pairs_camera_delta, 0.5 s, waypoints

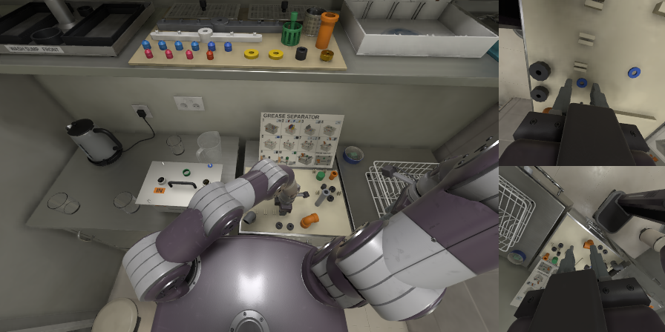R 405 143 562, 0 55 83, -68 61 -41, 31. L 159 210 942, 0 56 83, 2 -83 56, 37. Base. Camera 906, 0 -56 -83

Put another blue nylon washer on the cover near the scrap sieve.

R: position x=+0 y=+0 z=+0 | L: position x=+0 y=+10 z=+15 rotation rx=+0.2 ry=+0.1 rz=-0.1 | base forward=+0 left=+0 turn_left=+0.0
